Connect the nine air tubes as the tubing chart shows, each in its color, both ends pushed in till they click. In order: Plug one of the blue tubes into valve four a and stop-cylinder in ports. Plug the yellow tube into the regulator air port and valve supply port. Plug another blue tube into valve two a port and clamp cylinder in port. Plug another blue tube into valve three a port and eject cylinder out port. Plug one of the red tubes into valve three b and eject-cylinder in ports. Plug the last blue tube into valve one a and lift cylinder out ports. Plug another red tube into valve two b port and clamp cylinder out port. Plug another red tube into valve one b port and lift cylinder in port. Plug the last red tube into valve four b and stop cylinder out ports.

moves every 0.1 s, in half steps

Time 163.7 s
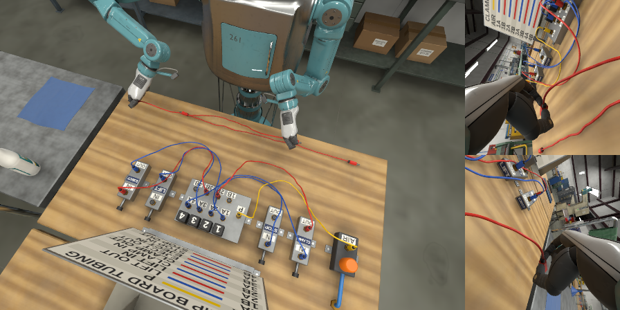C565 R406674385457590510458489410003t517534606i518558607m506546562e387613452 L555679346545588484511512599004t518467608i518442608m506454562e582679416

R529452390476512465500t502512493i502489494e508484441 L428452436492484542500t501485492i503513493
R531460388478512466500t502515491i503487492e512486435 L425458436494484544500t501483490i503515491e415486442
R529462387475512466500t502517490i503485491 L424462434492482545500t502481489i502517489e442480434
R531470385475514466500t503519488i504483489 L424464434492482545500t503480487i499518487e468474423
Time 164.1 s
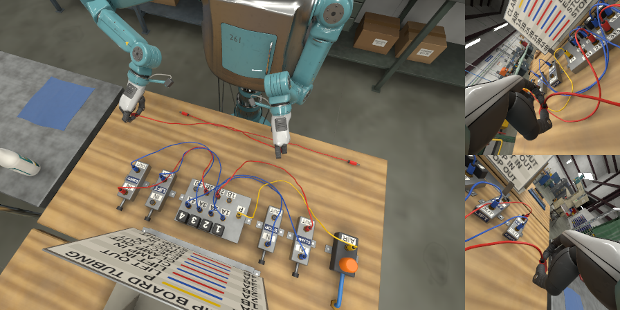C565 R414665361481598496447486417003t517534606i518558607m506546562e389610439 L538670332517597483493518598003t516466607i521442608m506454562e564677403

R531476385475514466500t503521486i504481487 L425466436494484544500t505478485i503521485e482472421
R532484384476512468500t503523484i504480485 L425470436492484542500t505475482i504522483e480470434
R531492385475512469500 L424474434492482542500t504475482e481470444
R530498384475512469500 L421480434494482544500i505521484e487470447
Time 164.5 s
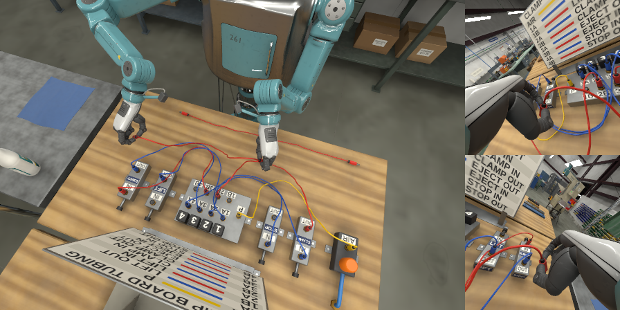C565 R421661336504598480435487425003t517534606i519559607m506546562e395612425 L521664318489597479475518595003t519466608i518442608m506454562e560670388

R528502382473512468500t504523485i504479485 L421488431492484545500e495470447
R530504381475512466500 L421496431492484545500e499470452
R530508384476512468500 L424508434494482544500e502472458
R529516387473514468500 L436532445492482545500e514484474
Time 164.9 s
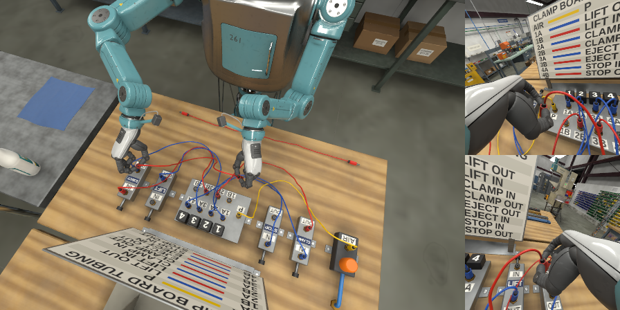C565 R429661310525589462426492433003t517535606i519559607m506546562e405618412 L503662303463588472459511590002t519466608i518442608m506454562e558664377

R528536397472514466500 L451560455492482545500e529500490
R519570426473514468500 L470582473494484541500e542510502
R509598459477512472500 L485592487494488532500e548512505
R503590486485508484500 L494578497496492520500e541508501
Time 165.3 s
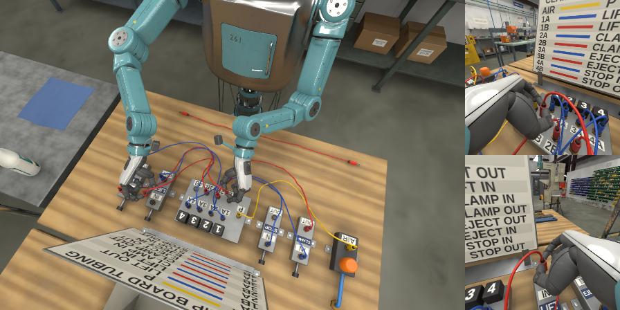C565 R434673293540573445419500441003t517535606i519559607m506546562e417629404 L495676296443573463447501584002t519466608i518442608m506454562e565664376

R500564497 L499552501t502476483i505521485e527500494
R500532500t504521486i504480486 L500524500500500503500t501479486i504518488m500500499e514498495
R499514501500500500500t503518489i503484489 Lt500483490i503515492m500500498
Rt502514492i502487492m500500499 Lt499487492i502512493m500500499
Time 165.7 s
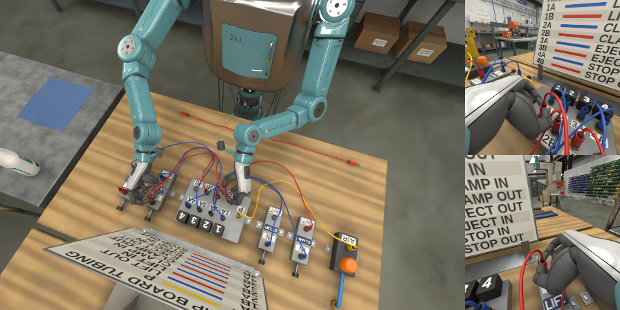C565 R434681292541571442418500442003t517534606i519558607m506546562e420634404 L494683296441571462445500584003t519466608i518442608m506454561e569664375

Rt502510494i502490494
Lm500500501
Rm500500501
hold
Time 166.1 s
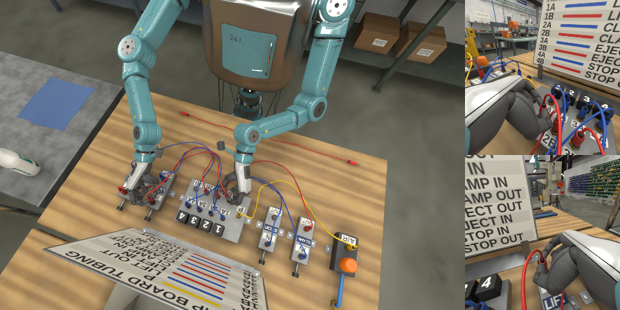C565 R434681292541571442418500442003t517534606i520558608m506546561e420634404 L494683296441571462445500584003t518466607i518442608m506454561e569664375

hold
R496502498500500497500 L503502497496500501500
R493504498499500496500 L506504495493500501500
R492504497497500494500 L510504493493500501500
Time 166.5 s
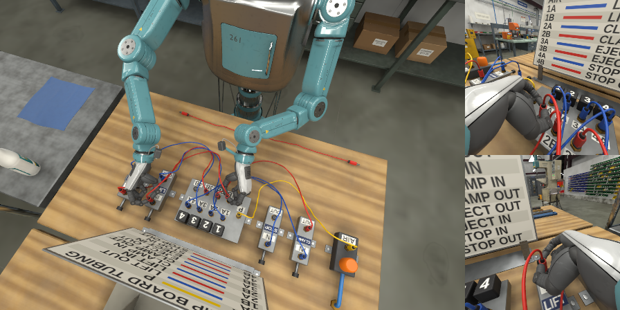C565 R433682292542570442418501442003t517534606i520558608m506546562e420634404 L495683295440570460446501584003t518466607i518442608m506454562e570665376

R493506498497500494500 L509504495493500501500
R496504498 L504502496
hold
R500500500
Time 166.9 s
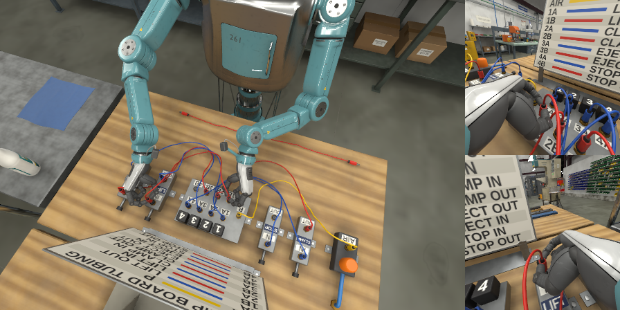C565 R432682291544568441418503442003t517534606i520558608m506546562e420634404 L496683294440568458446504584003t518466607i518442608m506454562e571665376

hold
L500502500
R500506500 L500506500497500500500
R500510500499500501500 L501510501
R500512500 L501512501
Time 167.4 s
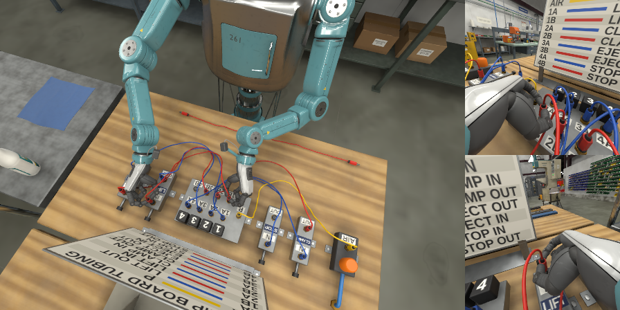C565 R432684291543568441418502442003t517534606i520558608m506546562e420635404 L496685295440567457446505584003t518466607i518442608m506454562e571666377

R500514500 L500512500
R500514500 L500512500
R500516503t503512494i501489493 L500516500t502485492i503513492m500501501
R499518501t502514493i501487492 L500518500t502483490i503515491
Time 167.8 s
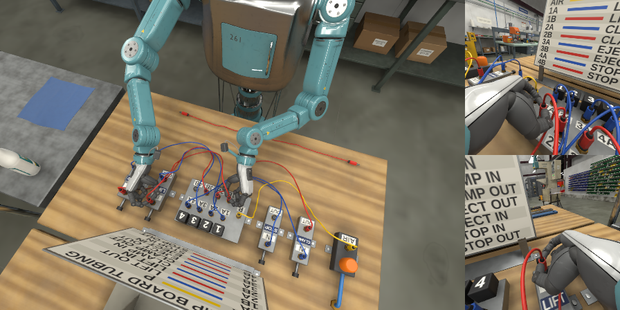C565 R432685292543568440418501442003t519534606i521558607m506546562e421636404 L496686295440567457446505584002t519466607i518442608m506455562e571666377

R499520501t501517491i501484491 L500520500t502480488i504517489
R499520501t501519489i501482489 L500518500501500499500t501478486i504519487
R499518501503500500500t502521487i502480486 L501518501t502476485i505521486
Rt502523485i503478484 Lt501474483i505523484
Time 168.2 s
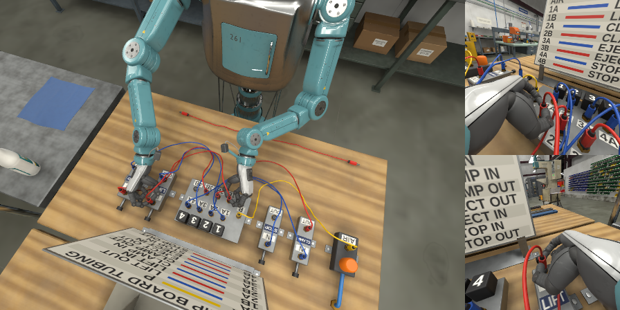C565 R432686292544568441419501442003t518535606i519559608m506546562e422637404 L496687295440567457446505584002t520466607i519442608m506455563e571666378

Rt503523485m500499500 L500518500
R500516503
hold
hold
hold
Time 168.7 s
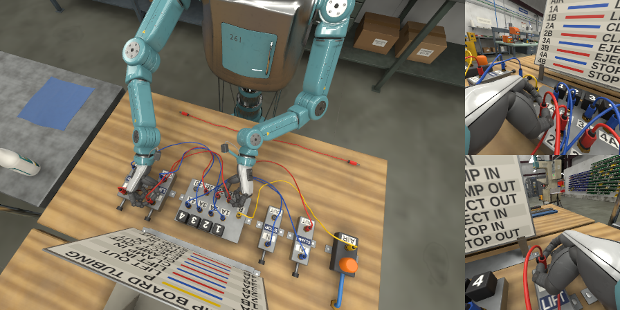C565 R432686292543568441419501442002t518535606i519559608m506545562e422637404 L496687295440567457446505584002t520466607i519442608m506455563e571666378

R500518503
R500524503503500500500
R501526501503500500500
hold
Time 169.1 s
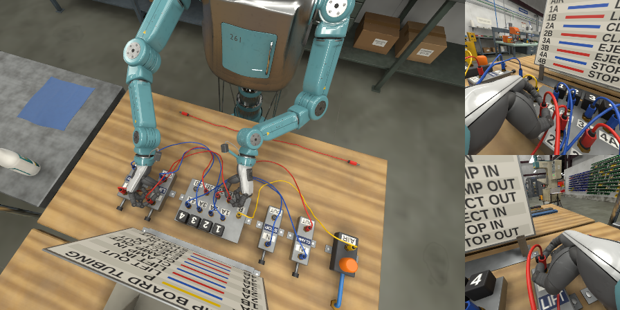C565 R432688292543568441419501442002t520535606i519559608m506545562e423637404 L496687295440567457446505584002t520466607i519442608m506455563e571666378

R501524504
hold
hold
R501510501t501523485 L500512500t501475483
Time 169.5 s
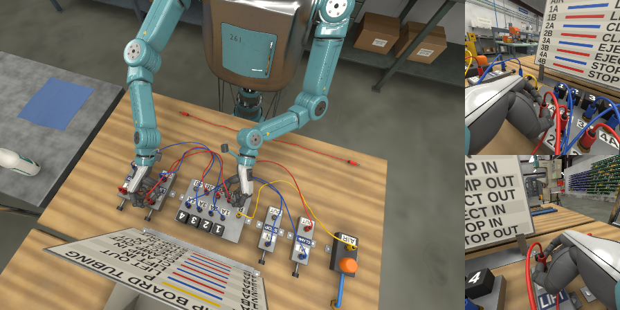C565 R432689292543568441419501442002t520535606i519559608m506545562e423638404 L496687295440567457446505584002t520466607i519442608m506455563e571666378

R501506501t500517491i503483489m500500503 L500506500t500481488i503516489m500500503
R501504501t498504498i500496496m500498507 L500504500500500500500t498494497i500503496m500501506
R500500500500500500500t498494501i499506499m500499507 L500500500t498505500i499493499m500501510
R500488500t498492502i499507500m500500506 L500492500501500501500t497508501i499492500m500501508
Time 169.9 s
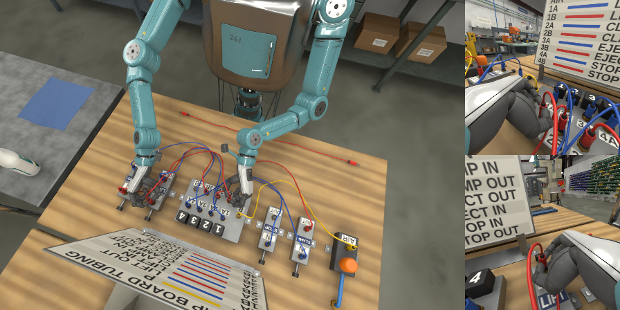C565 R432688292543569442419501442005t518533606i518562607m506543569e423637404 L496687295440567457446505584005t519467607i518439607m506457571e571666378

R500474500t498491502i499508500m500500502 L500484500504500504500t497509501i499491501
R506466497499500499500t499496500i499503500m500500505 L492480500504500504500t498505499i499496500m500500502
R514472498t500499499m500500504 L483482502506500503500t500500499i500499500e488490487
R524480503499500499500t500501499i500499500 L474486510506500503500i500501500
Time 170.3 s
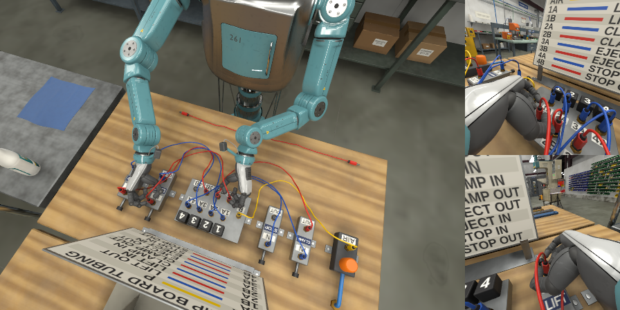C565 R434682292543568441419502442013t517527607i517567607m506543574e421636404 L494683295438567459446501584013t517473607i517433608m506457574e570665376

R531488510e493498504 L471490518506500503500
R529496514 L475496523t501499499i500501500
R522502512 L483500520
R511512506 L494512511
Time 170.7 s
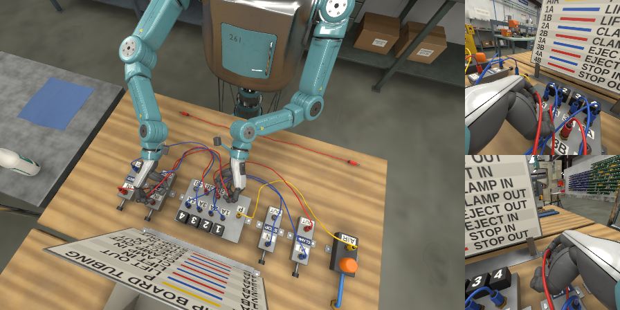C565 R439682294544568441419502442012t517528606i517566607m506544574e419636406 L490683299437567460445499584011t517471606i517434608m506457574e567665377

R500518500 L500518500
R496522498503500500500 L504524496501500499500
R494530500 L504530496504498499500
R494536500504500499500 L504536496506498497500t500501501
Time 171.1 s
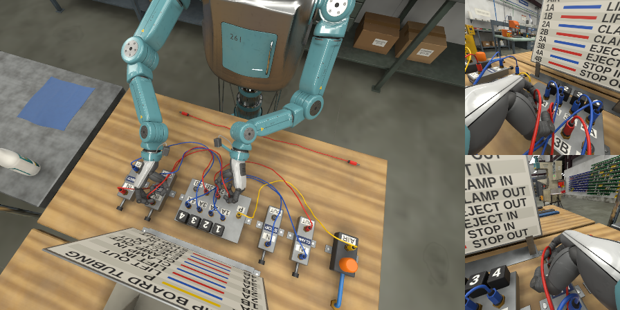C565 R439683294543568441419501442012t517528606i518565607m506543574e421637405 L490685299438567460445499584011t518471606i518435607m506457573e567666378

R496544501506502497500i499501501 L502542496509500498500m500499501
R497550500507502499500 L500548497i498499501m500499502
R497554500509502498500 L502548496
R496548501 L503548497508498500500t500501500i498498501
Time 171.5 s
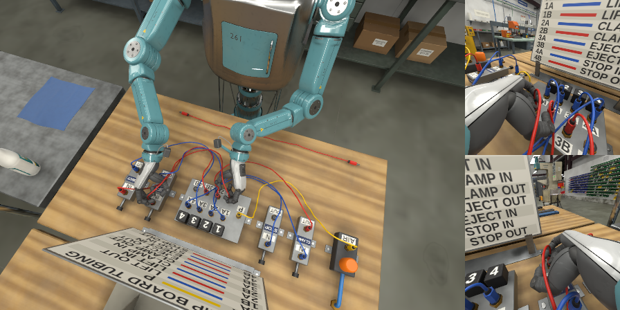C565 R438685294542569441418500442011t517528606i519565607m506543573e422637405 L490686299439568460446500584011t517472607i519435607m506457573e566666378

L502548496510498499500
Ri497503502m500500502 Li497498501
Lm500499503
R496544501 L503544497i497497501
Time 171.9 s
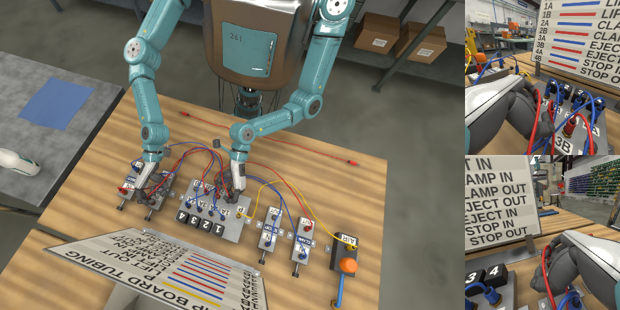C565 R438685294541569441419499442011t517528606i519565607m506543574e422638404 L490686299440569460445501584012t517473606i518435607m506457573e565665378

R499534501505500493500 L501532499508500503500m500499504
R499520501i496504502 L501516499505500506500i496497501
R500504500502502493500i496504502 L503498494i496498501e511500498
R497488500499502493500 L508484490503498506500e512494492
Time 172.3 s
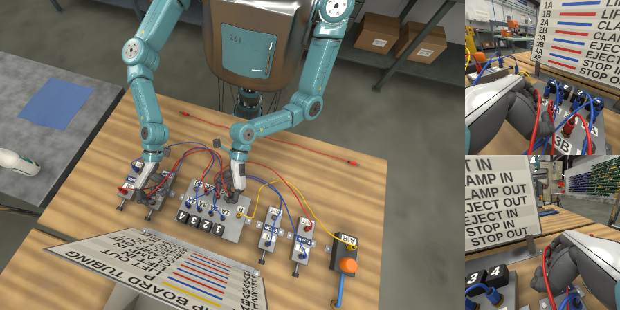C565 R439684293542569441419501442012t517528606i517567609m506543575e421638405 L490685299439569461446499584013t517473606i517433609m507456576e566666377

R486480494 L515476481500498506500
R474476486 L521476478m500500499
R472482487i499499499m500500499 L529476487i500502499
R473486497i500497498 L537476502500500500500t500499500m500501498
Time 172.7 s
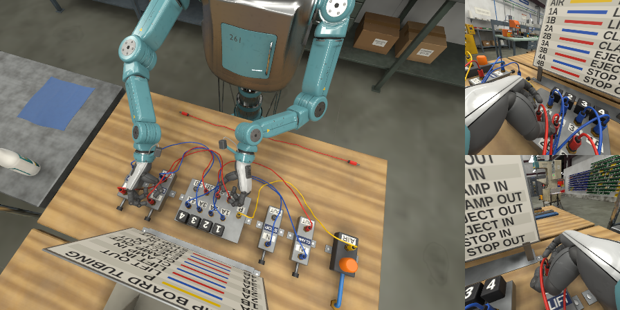C565 R434680291544568441418502442013t517528606i517569609m506543575e420635405 L495680295438567460445498584014t517473606i517433608m506456576e570665376

R471480521e464484520 L549464518502502496500
R467466541501500501500i500498499 L554448529502504490500
R471444545508496512500i500499500 L554426527501512475500e544476471
R484428545516492521500 L554416521503518459500e538456452
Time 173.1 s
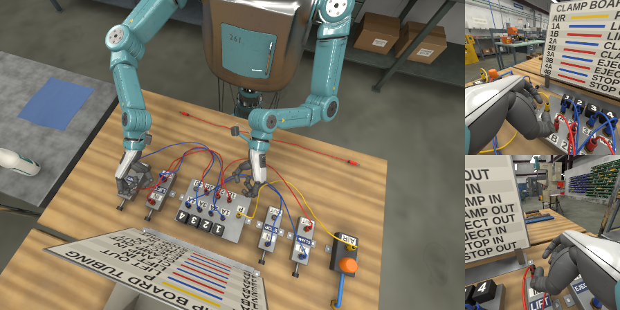C565 R428670299541572444419500441012t517528606i517566608m506543574e410630410 L507667301445575464450504587012t517472607i517434608m506457575e579663374

R500432551524490529500 L575438523506520454500e552456459
R514446563529488535500 L599472532508520452500e575466478
R524468583532486538500 L613494535505520452500e591472496
R528488599532486538500 L614502534505518452500e595470506
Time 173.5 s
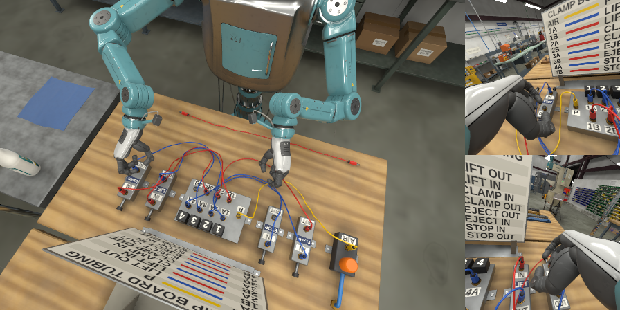C565 R430661315524590463426492434012t517528606i517566608m506543574e403618414 L528662308469591473466516593012t517472607i517434608m506457575e593656368

R528498605532486538500 L613512535506518454500e596466513
R528500605532486538500 L613518535506518454500
R530506605532488538500 L613522535506518454500
R530512605532488538500e500478494 L612524534506518454500
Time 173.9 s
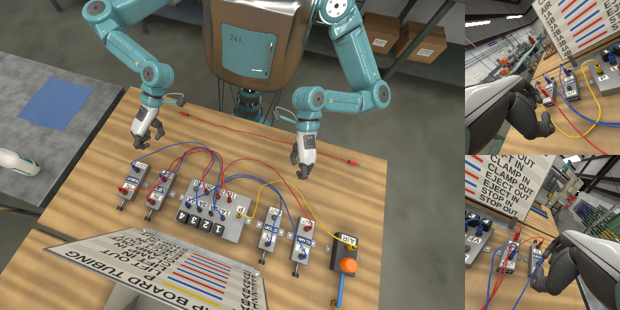C565 R435662338500599485435489425012t517528606i517566608m506543574e400613417 L553666315498598479485520597012t517472607i517434608m506457575e614648373

R529518603532486538500 L609526533505520455500
R529524600532486538500 L610528535506520456500
R528532599534488540500 L610528535506518456500
R529540598534488540500e532498460 L610528535505518455500
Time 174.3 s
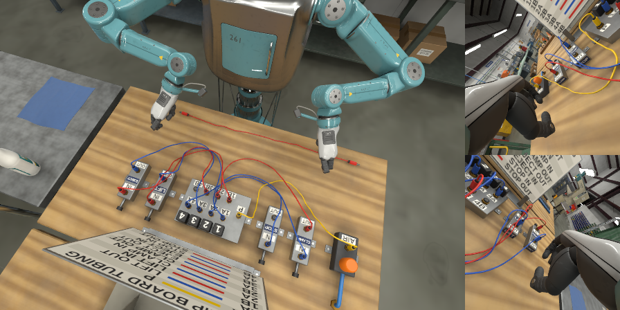C565 R440667360473596506445489417012t517528606i517566608m506543574e402612414 L578671323527594481505518598012t517472607i517434608m506457575e633635382

R529548595532488538500e542480448 L609530533506518454500
R528552591532488538500e558476436 L609534533506518454500
R526558588532488538500e577488430 L607544535505518455500
R526564585531488540500e593500427 L605552535505518455500
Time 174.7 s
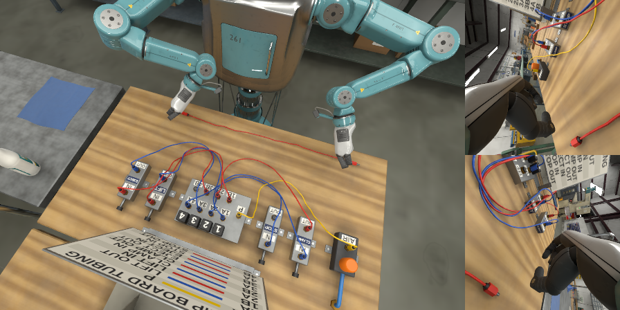C565 R444678380447582522455495411012t517528606i517566608m506543574e413609402 L602679330554581478524510597012t517472607i517434608m506457575e644615390

R523568576528488537500e601514433 L598560530505518455500
R517568563524490529500e597528449 L587564527505516461500
R511556539516494518500e564532472 L554556518503510476500
R505540514e529526490 L521544508502504490500
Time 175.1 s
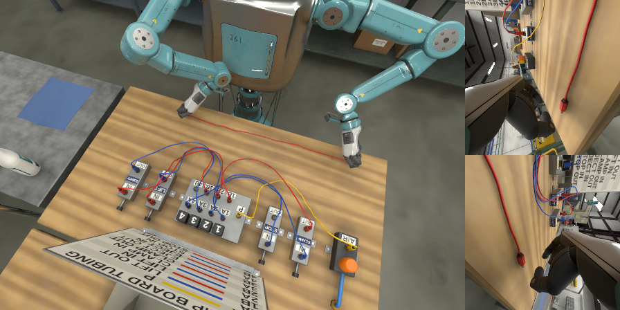C565 R447690391431567529462500408012t517528606i517566608m506543574e432614391 L618691334569567474534501594012t517472607i517434608m506457575e645610392

R500524503 L503526503
hold
hold
hold
L499500499
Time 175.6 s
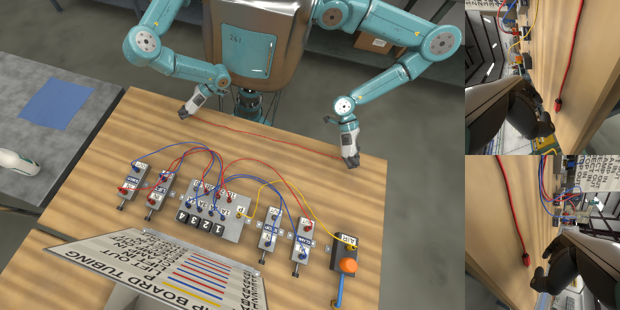C565 R447692392432567529461500408012t517528606i517566608m506543574e433615391 L618693335570567474534500594012t517472607i517434608m506457575e645613392

R500502500 L499504499
R501514499 L500514497
R501528499 L500526497
R501534499500498500500 L500534497
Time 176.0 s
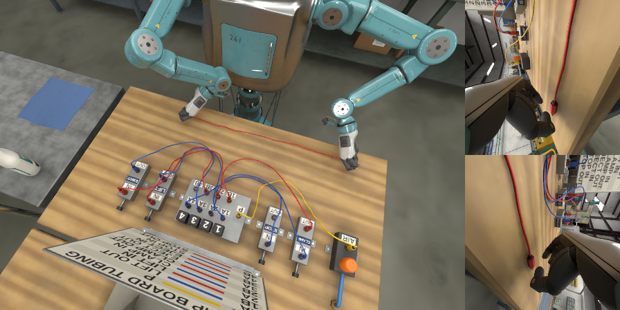C565 R447696391432567529461500408012t517528606i517566608m506543574e433618391 L618696334570567474534500594012t517472607i517434608m506457575e645616393

R500536500 L501534499
R500530500 L500528500
R501522501 L499522501
R500512500
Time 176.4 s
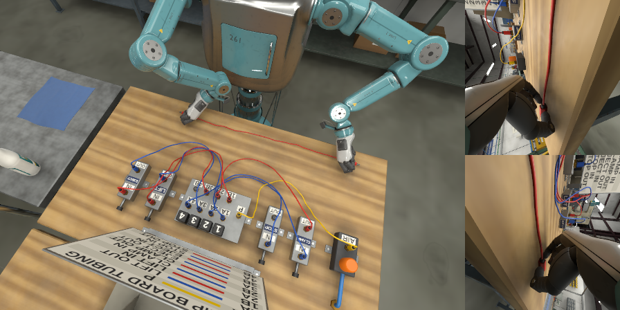C565 R447701391431567528462500407012t517528606i517566608m506543574e435622391 L618701334570567474534500594012t517472606i517434608m506457575e644622393

L500506503
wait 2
R500504500500500500500t501504500i501495500 L500504500t501497500i501505500
R500502500
Rt501504500 L501502501t501497500i501505500
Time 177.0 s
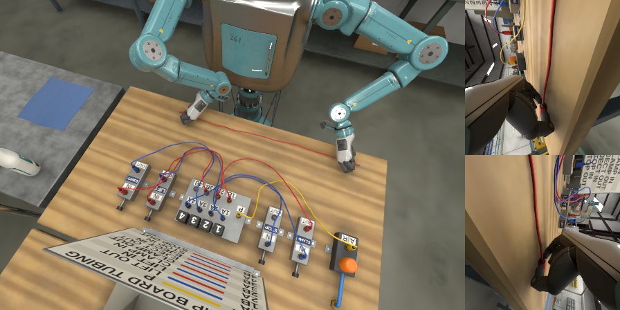C565 R447701391431567528462500407008t517530606i518564608m506543574e435622391 L617701334570567474534501594009t517470606i518436608m506457575e644622393

Ri501495500 Lt501497500i501505500
Rt500502500i500495500 L500504503i500505500
Rt500502500i500495500 Lt500498500i500505500
Rt500499500i500499500 Lt500502500i500501500
